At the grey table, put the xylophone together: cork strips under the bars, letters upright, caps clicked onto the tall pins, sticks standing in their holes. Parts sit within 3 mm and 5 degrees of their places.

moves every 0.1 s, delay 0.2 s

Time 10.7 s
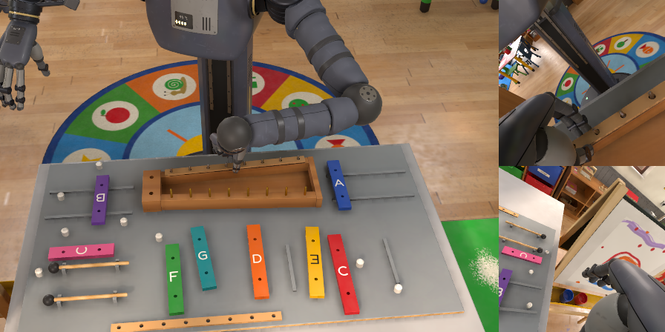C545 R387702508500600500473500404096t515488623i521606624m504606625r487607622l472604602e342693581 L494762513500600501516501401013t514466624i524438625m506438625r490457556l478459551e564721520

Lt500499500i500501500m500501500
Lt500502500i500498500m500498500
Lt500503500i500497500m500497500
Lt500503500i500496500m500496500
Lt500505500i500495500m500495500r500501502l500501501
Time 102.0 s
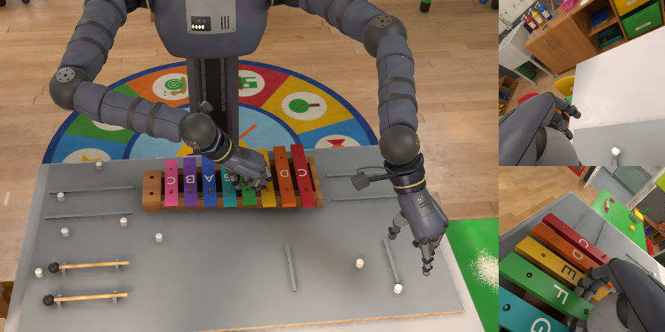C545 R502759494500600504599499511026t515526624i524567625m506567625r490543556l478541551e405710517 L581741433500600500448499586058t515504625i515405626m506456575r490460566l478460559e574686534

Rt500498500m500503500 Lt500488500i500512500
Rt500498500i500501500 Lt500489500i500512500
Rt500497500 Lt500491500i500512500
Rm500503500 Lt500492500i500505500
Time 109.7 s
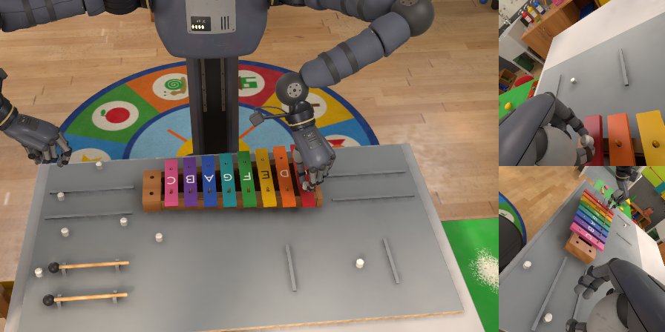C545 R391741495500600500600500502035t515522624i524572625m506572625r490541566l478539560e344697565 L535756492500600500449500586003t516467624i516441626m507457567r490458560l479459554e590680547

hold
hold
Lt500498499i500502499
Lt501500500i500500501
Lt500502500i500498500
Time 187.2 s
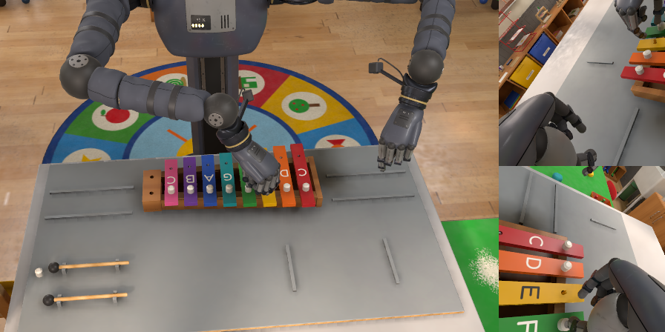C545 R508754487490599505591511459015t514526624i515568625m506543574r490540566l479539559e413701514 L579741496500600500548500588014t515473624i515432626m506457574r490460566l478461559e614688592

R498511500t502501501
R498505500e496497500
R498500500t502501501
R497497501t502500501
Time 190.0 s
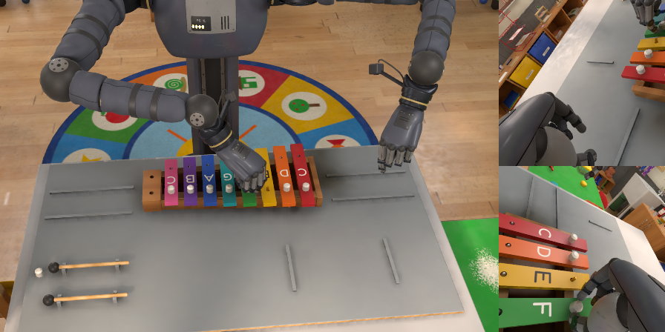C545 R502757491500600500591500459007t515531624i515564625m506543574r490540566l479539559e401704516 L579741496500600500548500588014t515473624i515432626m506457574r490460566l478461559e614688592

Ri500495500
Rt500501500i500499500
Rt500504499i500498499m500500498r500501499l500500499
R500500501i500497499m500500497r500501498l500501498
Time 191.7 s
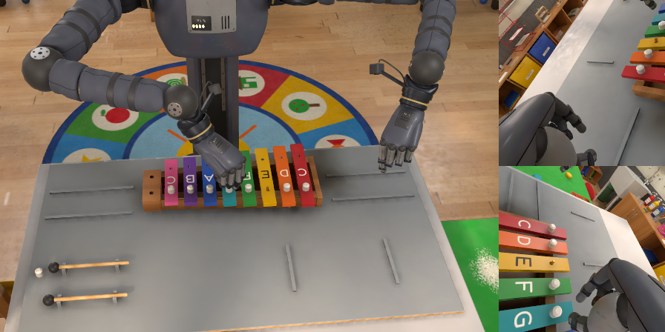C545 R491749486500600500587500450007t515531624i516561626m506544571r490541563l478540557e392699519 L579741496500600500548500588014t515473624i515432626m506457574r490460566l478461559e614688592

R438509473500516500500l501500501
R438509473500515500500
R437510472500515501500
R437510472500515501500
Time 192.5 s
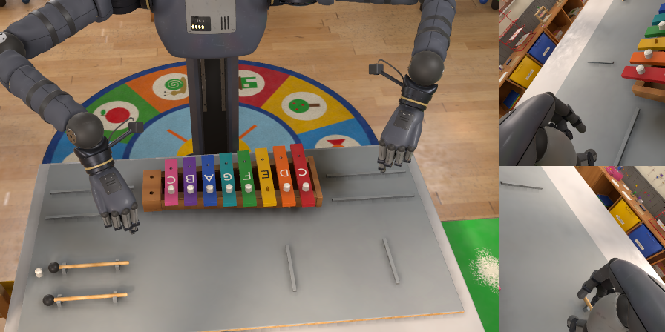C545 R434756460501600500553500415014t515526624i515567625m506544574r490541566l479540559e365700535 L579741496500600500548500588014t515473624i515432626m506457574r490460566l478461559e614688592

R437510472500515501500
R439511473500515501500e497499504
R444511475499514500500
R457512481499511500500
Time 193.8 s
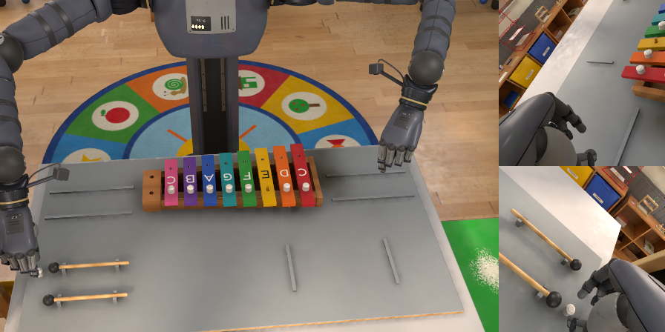C545 R391765440500600500520500402014t515526624i515567625m506544574r490541566l479540559e362704539 L579741496500600500548500588014t515473624i515432626m506457574r490460566l478461559e614688592

R501506500499501500500
hold
hold
Rt500504500i500496500
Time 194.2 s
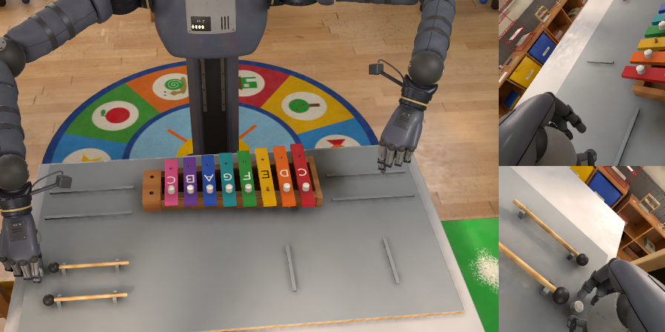C545 R391770440500600500519500402014t515526624i515567625m506544574r490541566l479540559e363706538 L579741496500600500548500588014t515473624i515432626m506457574r490460566l478461559e614688592

Rt500508500i500492500
Rt500505499i500495499m500500499
Rt501509498i501490497m500500497r500500497l500500498
Rt501510497i502490497
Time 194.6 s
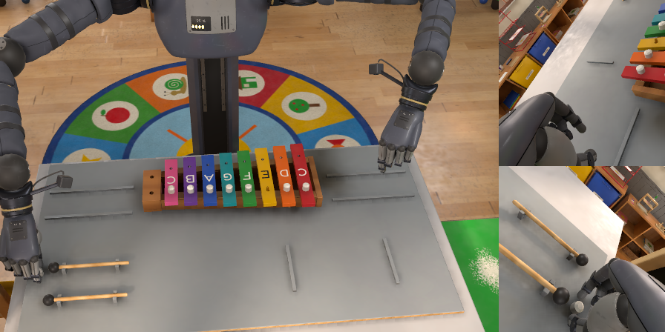C545 R392770440500600499519499402010t515529624i515565626m506544574r490541566l479540559e362706539 L579741496500600500548500588014t515473624i515432626m506457574r490460566l478461559e614688592

Rm500500497l501500497
R500499500m500500497r500500497
R501487500m500500497l501500498
R505474502m500500497r500500497l500500498
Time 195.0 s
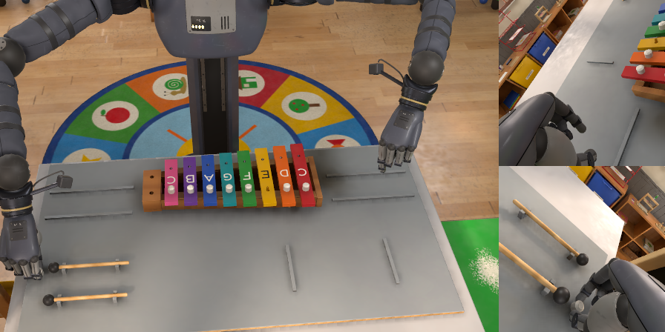C545 R391771440500600500519500402003t515534624i516560624m507544572r490541563l479540558e362706539 L579741496500600500548500588014t515473624i515432626m506457574r490460566l478461559e614688592

R521466509m500500497r500500497l500500498
R540467517e496482501
R554476521m500500497r500501497l500501498e500486498
R560487524e504491495
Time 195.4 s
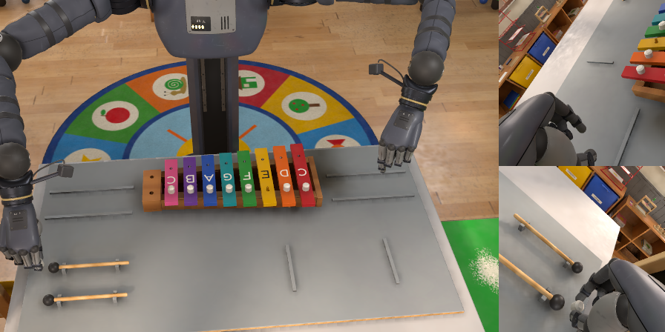C545 R395761442500600500519499402003t515534623i516560625m507544568r490540560l479540555e361702540 L579741496500600500548500588014t515473624i515432626m506457574r490460566l478461559e614688592

R563495525m500500497l500501498e510495489
R563497525t502508498m500501498r499501498
R563499526
R563498526m500501499r499501499l500501499
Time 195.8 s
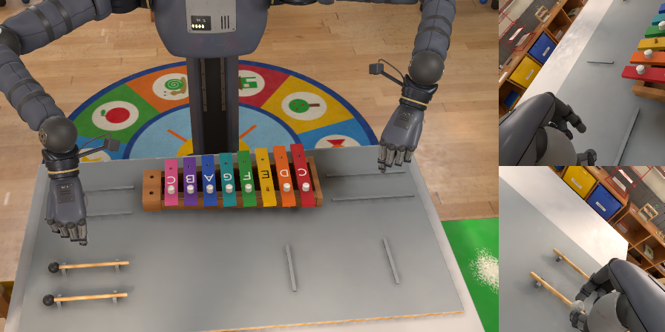C545 R419754452500600499519499402003t515534623i516560625m507544565r491541557l479541552e362698537 L579741496500600500548500588014t515473624i515432626m506457574r490460566l478461559e614688592

R564499525e529500477
R563499525e533498476
R563499525e537499476
R563498526e541501477
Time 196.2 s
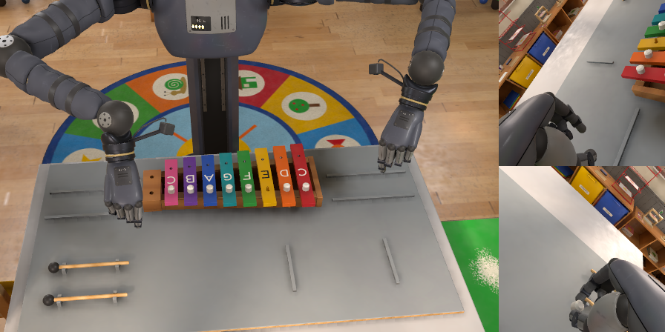C545 R446753463500600499519499402003t515534624i516560625m507545563r490542556l478542551e372699529 L579741496500600500548500588014t515473624i515432626m506457574r490460566l478461559e614688592

R563498526e546501478
R563499526e550500480
R563499525e553500483
R563498525e558498486
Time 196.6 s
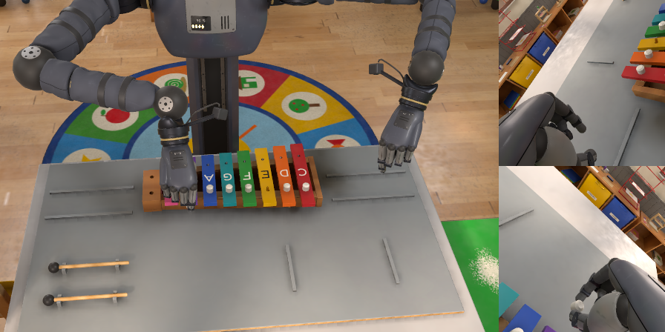C545 R470752473500600499519499402003t515534624i516560625m507545563r490542556l478542551e389700520 L579741496500600500548500588014t515473624i515432626m506457574r490460566l478461559e614688592

R561499525
R557502524
R544505518
R528509512
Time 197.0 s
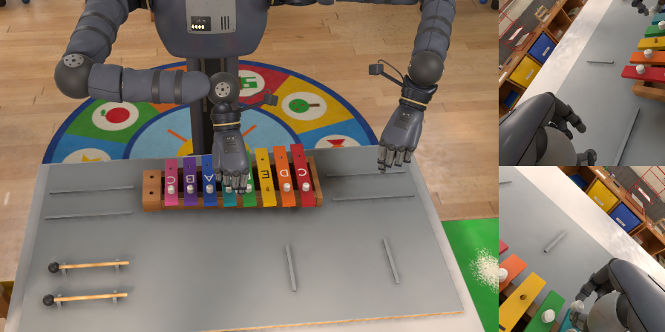C545 R500751485500600500519500402003t515534624i516560625m507545563r490542556l478542551e413700514 L579741496500600500548500588014t515473624i515432626m506457574r490460566l478461559e614688592

R512507505
R503503501
hold
hold
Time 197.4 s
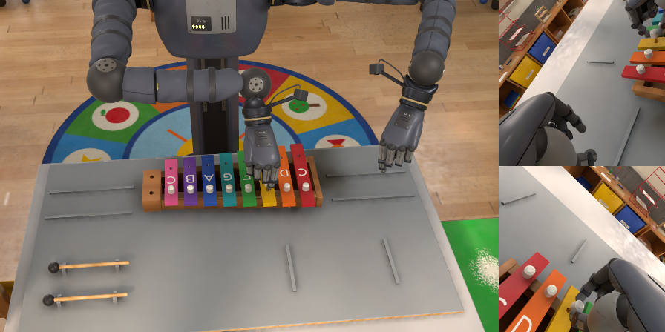C545 R513753491500600500518500402003t515534624i516560625m507545563r490542556l478542551e427702514 L579741496500600500548500588014t515473624i515432626m506457574r490460566l478461559e614688592

R499506501
R499511501e499500500
R499512500
R499509500
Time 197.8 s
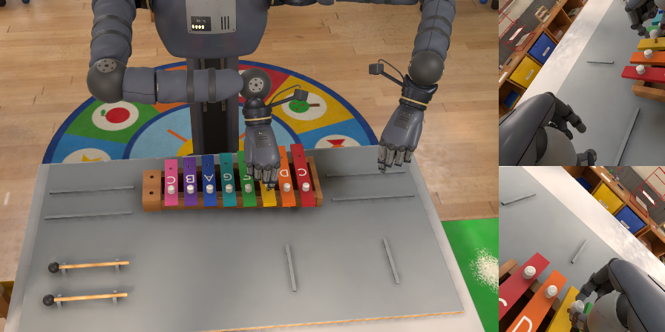C545 R513754491500600500519500402003t515534624i516560625m507545563r490542556l478542551e427703514 L579741496500600500548500588014t515473624i515432626m506457574r490460566l478461559e614688592

hold
R500503500
hold
hold
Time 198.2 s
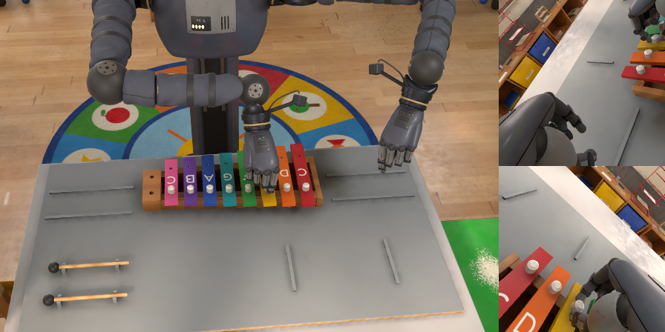C545 R513757491500600500519499402003t515534624i516560625m507545563r490542556l478542551e427704515 L579741496500600500548500588014t515473624i515432626m506457574r490460566l478461559e614688592

Rt502506498i500495498r500501500
Rt501502500i500498500
Rt500499500i500501500r500499500
Rt499498500i500502500r500499500
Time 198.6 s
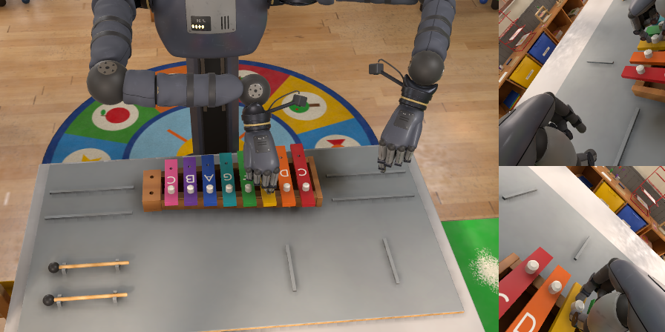C545 R513757491500600500519499402003t515534624i516560625m507545563r490542556l478542551e427704515 L579741496500600500548500588014t515473624i515432626m506457574r490460566l478461559e614688592

Rt500497500i500503500
R500501500t500496500i500504500
Rt500496500m500500502r500500501l500499501
Rt500496500i500503500m500499505r500498503
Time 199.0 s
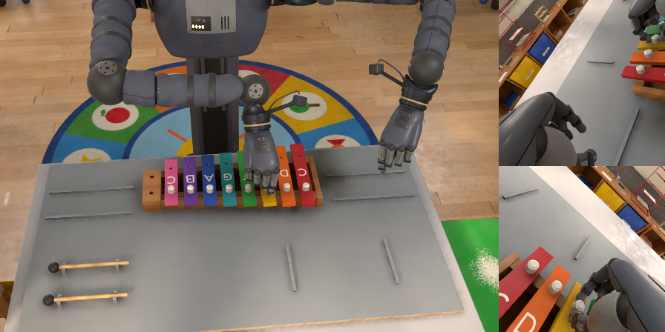C545 R513757491500600500519500402006t515532624i516562625m507545563r490542556l478542551e427704515 L579741496500600500548500588014t515473624i515432626m506457574r490460566l478461559e614688592

R500499500i499502500m500498507r500499506l501498505
R500495500m500498508r500499504l501499503
R500490499501500500500i499501500m499500506r500500503l500499503
R500488493505500501500r500500502l501498503
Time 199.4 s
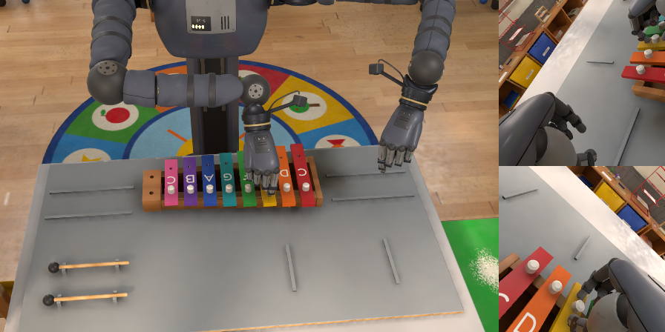C545 R513757491500600500519500402012t515528624i516566625m507544567r490540559l478540553e427704515 L579741496500600500548500588014t515473624i515432626m506457574r490460566l478461559e614688592

R500490486509500502500r500500502
R501496483510500502500m500500502r500500502
R501501485508500501500r500500502l500500501
R500505491505500500500r500500502
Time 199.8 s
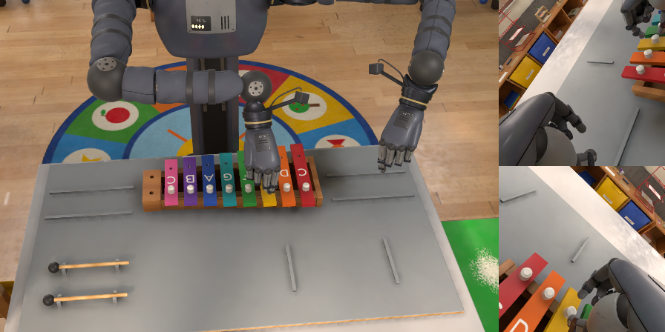C545 R513752489499600506519507402013t515527624i515567625m506544573r490540563l479538557e427701514 L579741496500600500548500588014t515473624i515432626m506457574r490460566l478461559e614688592

R500506497r500500502l500501501
R500508500
R499511501l500501501
R499514501t500499501
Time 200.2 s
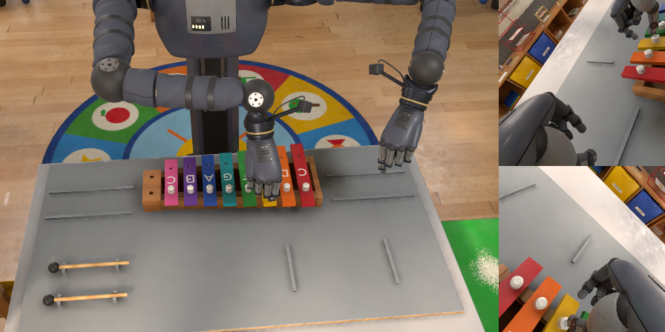C545 R513753485498599515519515403013t515527624i515567625m506543574r490540565l479538558e429702515 L579741496500600500548500588014t515473624i515432626m506457574r490460566l478461559e614688592

R499518500
hold
hold
R499517501
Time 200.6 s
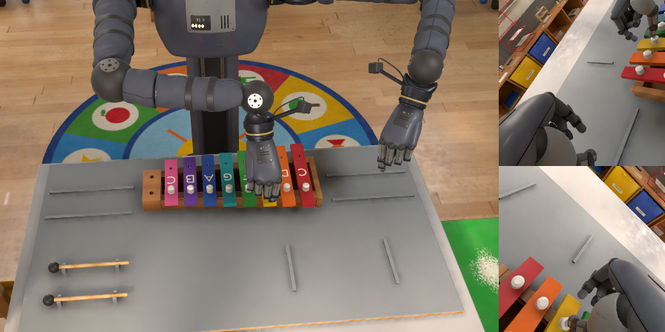C545 R513754485499599515519515403013t515527624i515567625m506543574r490540566l479539559e429703515 L579741496500600500548500588014t515473624i515432626m506457574r490460566l478461559e614688592

hold
hold
R499511501
R499505501e501494499
R499500501e499492499
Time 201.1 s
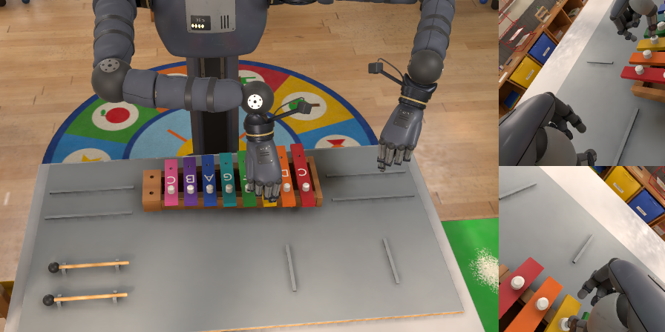C545 R514754485499599515519515403014t514526624i515567625m506543574r490540566l479539559e429703515 L579741496500600500548500588014t515473624i515432626m506457574r490460566l478461559e614688592

R499496502497500501500t501499501
R499494510493500499500
R498496518489500498500
R498503517489500498500t500500499
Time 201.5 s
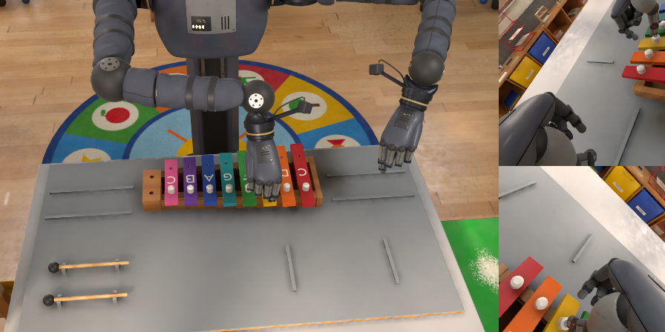C545 R513753485497599515518515403014t515526625i515567625m506543574r490540566l479539559e429701514 L579741495500600500548500588014t515473624i515432626m506457574r490460566l478461559e614688592

R499510512493500499500
R500513506497501500500
R500514502
R500509500
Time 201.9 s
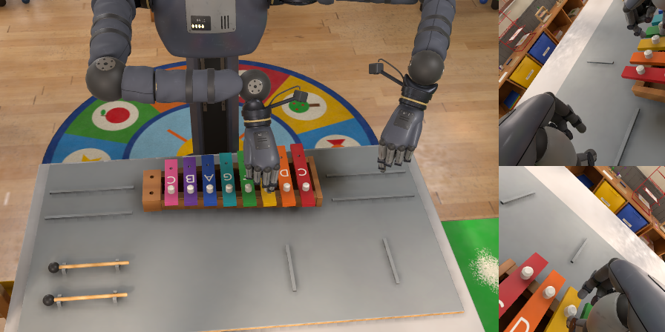C545 R513754491500600501519501402014t516526624i515567625m506543574r490540566l479539559e427702514 L579741496500600500548500588014t515473624i515432626m506457574r490460566l478461559e614688592

hold
hold
Rt500503500i500497500
Rt499504500i500496500
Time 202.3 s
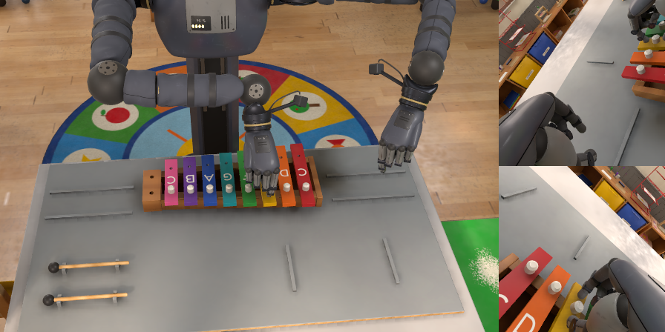C545 R513757491500600500518500402014t515526624i515567625m506543574r490540566l479539559e427704515 L579741496500600500548500588014t515473624i515432626m506457574r490460566l478461559e614688592

hold
Rt499504500i500496500
Rt500503500i500496500
Rt500503500i500496500
Rt500503500i500496500
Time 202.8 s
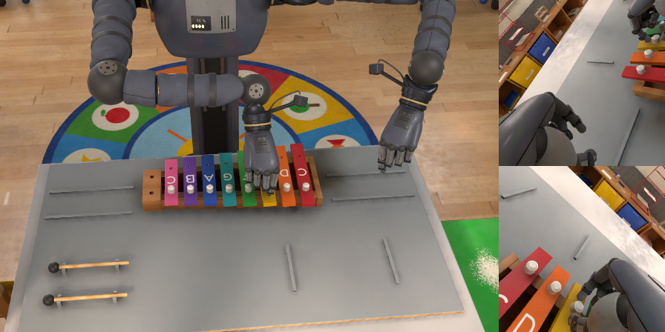C545 R513757491500600500518500402009t515530624i515564625m506543574r490540566l479539559e427704515 L579741496500600500548500588014t515473624i515432626m506457574r490460566l478461559e614688592

Rt500504500i500496500
Rt500501500i500498500m500500499
Rt500502499i500498499m500500498r500500498l500500499
Rt501504499i501496499m500500497l500500498
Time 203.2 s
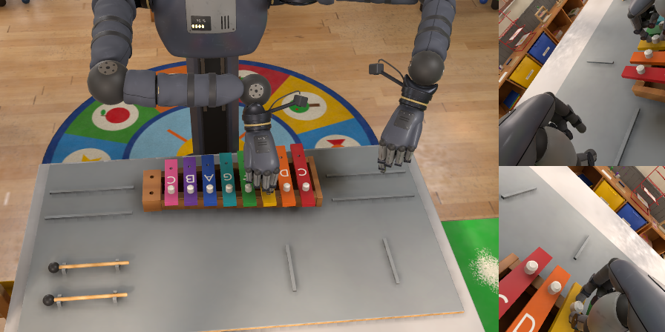C545 R513757491500600500518500402005t515532624i516560625m506543574r490540566l479539559e427704515 L579741496500600500548500588014t515473624i515432626m506457574r490460566l478461559e614688592

R500500500m500500497
R500499500r500501498
hold
hold
R500491500t500503499i500497499
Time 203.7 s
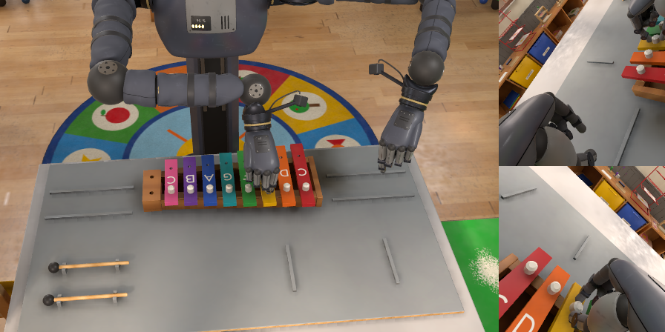C545 R513757491500600500518501402004t515532624i516559626m506544571r490540563l478539557e427704515 L579741496500600500548500588014t515473624i515432626m506457574r490460566l478461559e614688592

R500483501t500501500i500499500
R500481501t500499500i500501500
R499486501t500491500i499510500m500500501r500500502l500500501
R499492500t500493500m500500502e499490499
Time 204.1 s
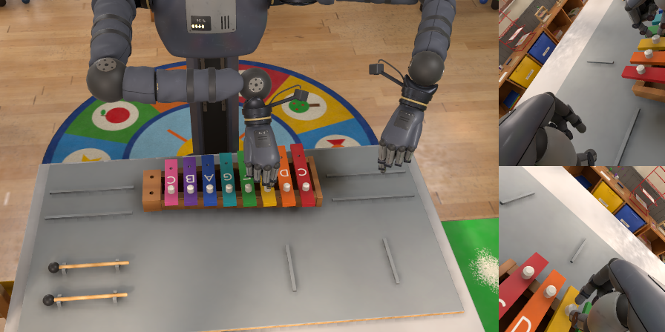C545 R513752491500600500518500402002t515534624i516558625m506543571r490541563l478539557e427702514 L579741496500600500548500588014t515473624i515432626m506457574r490460566l478461559e614688592

Rm500500502l500500502
R500501500m500500502r500500502l501500501
Rl501500501
Rm500500501
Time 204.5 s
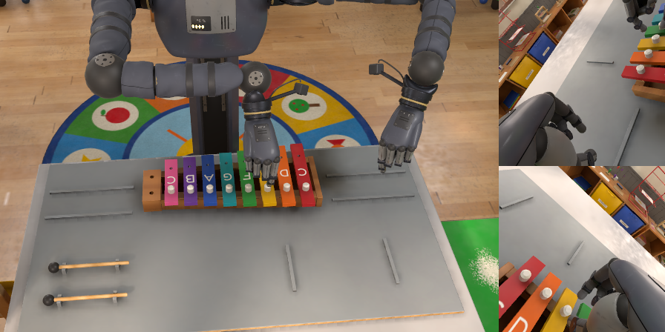C545 R513749491500600500518500402014t515527624i515567625m506544573r490541565l478539559e427699514 L579741496500600500548500588014t515473624i515432626m506457574r490460566l478461559e614688592

Rt500496501i500506502m500500505
Rt500484502i500518502m499501520
Rt500471501i502528501m498528544
Rt500468498i506529498m498552546r500499500
Rt500475497i506521497m500559530
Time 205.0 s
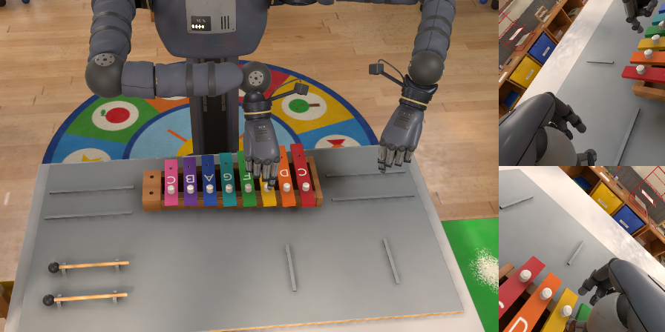C545 R513749491500600500518500402028t515518626i515579627m506543586r490541566l479539559e427699514 L579741496500600500548500588014t515473624i515432626m506457574r490460566l478461559e614688592

Ri507511497m502537508
Rm502519500
hold
hold
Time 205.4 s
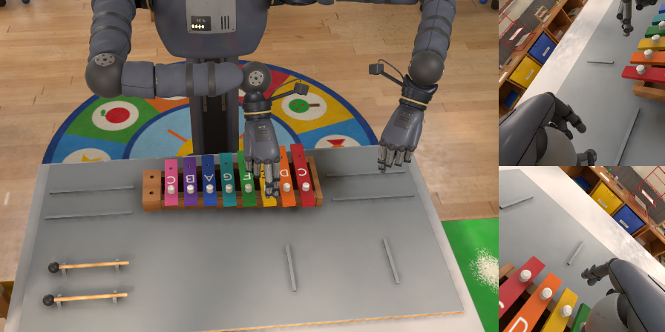C545 R513749491500600500518500402096t515488623i522603625m506601625r490540566l479539559e427699514 L579741496500600500548500588014t515473624i515432626m506457574r490460566l478461559e614688592

Ri500504499m500501500
hold
R497500499t500511502i500496500m500494500
R489495494500501498500t500517502i500488501m500488500
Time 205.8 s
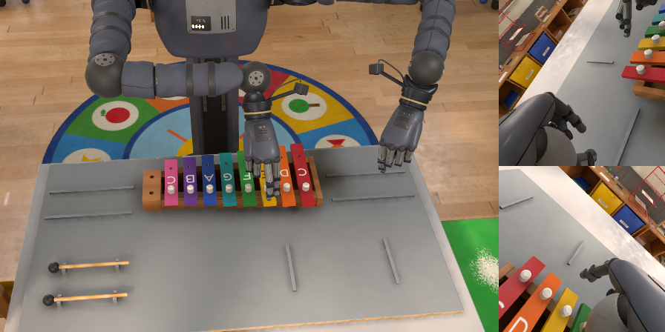C545 R513749491500600500518500402096t515488623i524603625m506606626r490540566l479539559e427699514 L579741496500600500548500588014t515473624i515432626m506457574r490460566l478461559e614688592

R477492486500503495500i500487501
R461497477501506492500t500511500i500489500m500489500
R449503471501508490500t500509500i500490500m500488500e446505505
R443507468501509489500t500511500i500490500m500488500
